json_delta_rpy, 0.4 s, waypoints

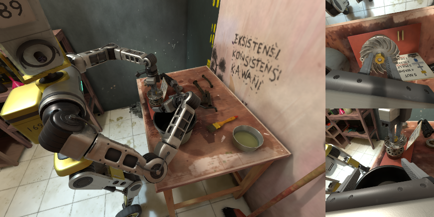R 427 -51 966, -26 79 -55, 95 31 0, 110. L 455 139 911, 0 0 -100, 58 81 0, 34. Base. Camera 212 -584 1474, 26 68 -69, 89 -44 -9

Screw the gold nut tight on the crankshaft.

{"left": {"position": {"x": -0.1, "y": -0.2, "z": 0.1}, "rotation": {"roll": 0.0, "pitch": 0.0, "yaw": 6.7}}, "base": {"forward": 0.0, "left": -0.1, "turn_left": 0.0}}
